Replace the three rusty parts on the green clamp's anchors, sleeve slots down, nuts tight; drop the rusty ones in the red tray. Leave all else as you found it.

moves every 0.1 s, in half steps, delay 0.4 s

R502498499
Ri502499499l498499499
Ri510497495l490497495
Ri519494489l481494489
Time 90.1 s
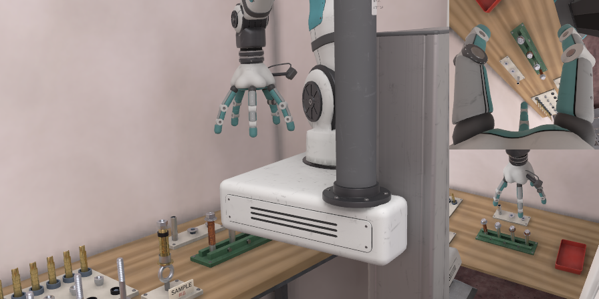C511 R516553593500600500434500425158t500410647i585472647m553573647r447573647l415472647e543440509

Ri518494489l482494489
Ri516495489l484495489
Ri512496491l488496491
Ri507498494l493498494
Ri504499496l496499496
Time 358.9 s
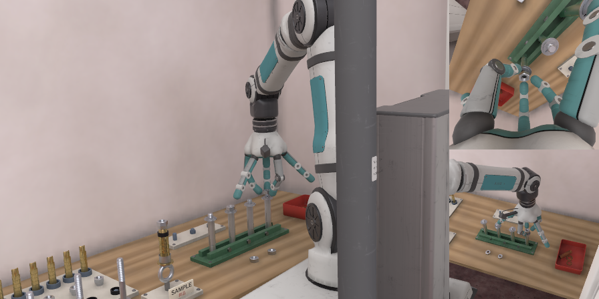C511 R522595598500600500439500579026t500479646i612464629m512517647r487517647l388463630e545492507

R502498499500392500500l498499498
R502498499500394500500
R502500499500394500500
R502500499500394500500l500500499
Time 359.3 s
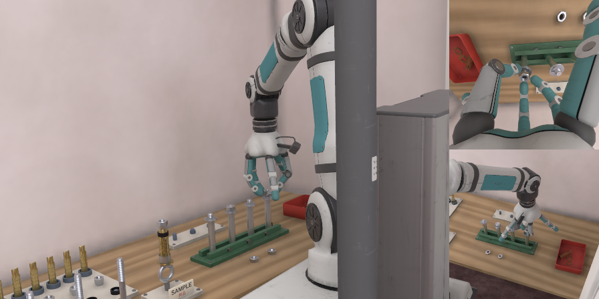C511 R522595598500600500401500512026t500479646i612464629m512517647r487517647l389464631e545492507

R502498499500394500500
R500498500501392502500t500502501m498497500r502498500
R500498500501392502500t500504501m497496500r503496500
R502500499500406500500m497495500r503496500
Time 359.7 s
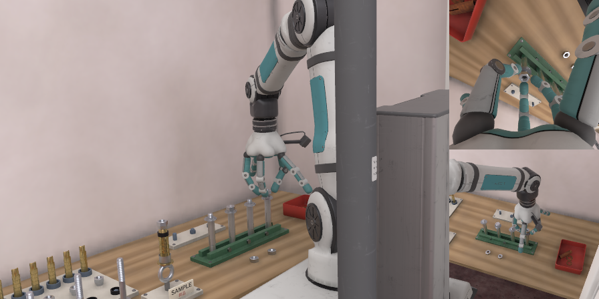C511 R522595598500600500422500437026t500479646i612464629m512517647r487517647l387463629e545492507

R502500499500448500500t500506500m497495500r503496500
R502498499500484500500t500502499m499498499r501499499
Rt500506496i498500502m496495496r503496497l497499497
Rt500510494i496501504m494492494r505493495l501500500
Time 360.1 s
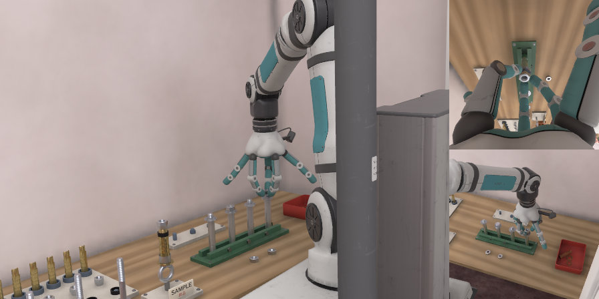C511 R522595598500600500490500400021t500481647i612464629m511514647r489515647l391465633e545492507

R500498500500514500500t500511493i494502505m494491494r506492495l504501503
R500498500500554500500t500511494i494502505l505502504
R502498499500590500500i494502505l503501503
R502498499500604500500i494502505m493491494r504491495l501501501
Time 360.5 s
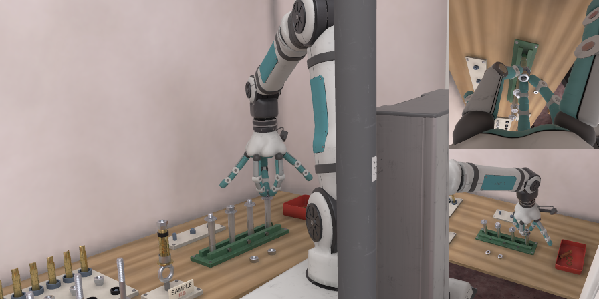C511 R522595598500600500505500400017t500483647i612464629m509513647r490514647l392465633e545492507

R502498499502606499500t500512494i494502504m492491494r505490495
R500498500502608499500i494502504l501500500
R500498500500608500500i494502504r504489494l501500501
R501498502501608502500i493502504
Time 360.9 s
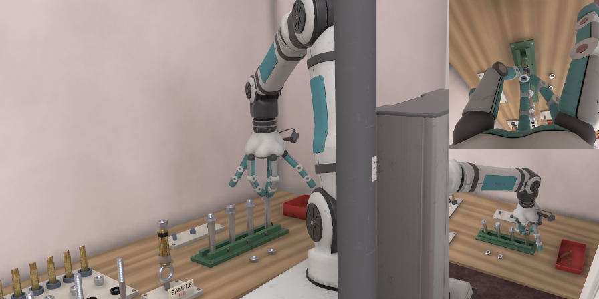C511 R522595598500600500460500408015t500484646i605466636m510512646r492514646l399467640e545492507

R501498502501606502500i493502504m491493494l503501502
R501498502500606500500i494502503l502501501
R501498502500608500500i495502503r503489494
R501498502500608500500l502501501
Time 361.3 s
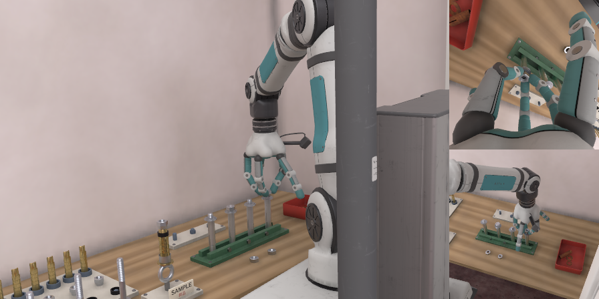C511 R522595598500600500410500456014t500485646i599468640m510511646r492514646l400468640e545492507

R503498500500606500500l503501502
R503498500500606500500
R503498500500608500500l503501502
R503498500500608500500
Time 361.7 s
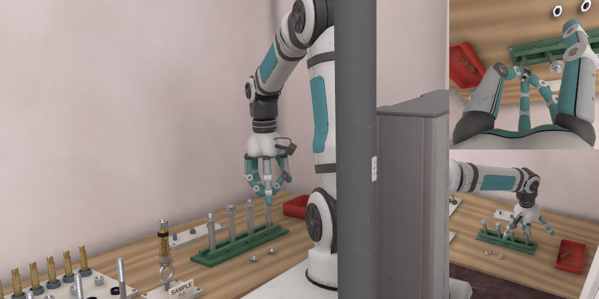C511 R522595598500600500406500534014t500485646i592470644m510511646r492514646l402468641e545492507

R503498500500608500500m491493494
R503498500501608502500r503489494
R503498500501606502500l500500499
R504498499500606500500
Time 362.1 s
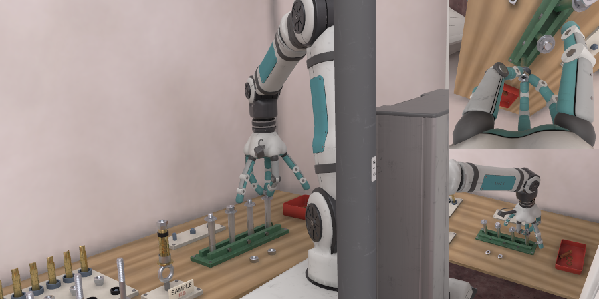C511 R522595598500600500468500595014t500485646i590471645m509511646r492513646l405470643e545492507

R504498499500608500500
R504498499500608500500t501512493l504501502
R503498498500608500500
R503498498500608500500
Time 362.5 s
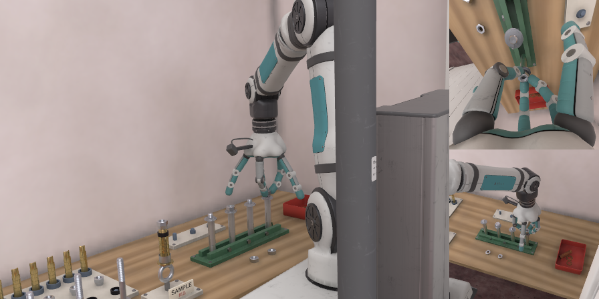C511 R522595598500600500546500589014t500484646i590471645m509511646r491513646l407470644e545492507

R503498498500606500500
R503498498500606500500
R502498496500608500500
R500498497500608500500
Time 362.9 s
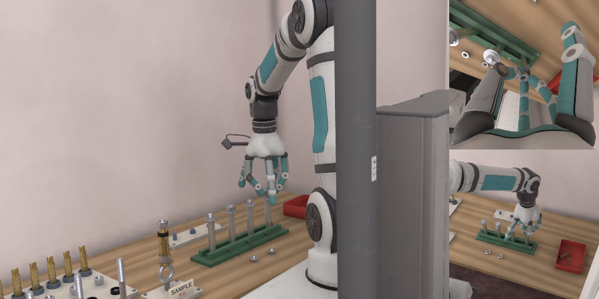C511 R522595598500600500596500528014t500485646i590471645m508511646r491513646l410471645e545492507

R500498497500606500500
R500498497500604500500t501510494m493494495r503490495
R500498497500570500500t500504498m497498498r501496498
R499498498500524500500t500499500m501500500r500501500
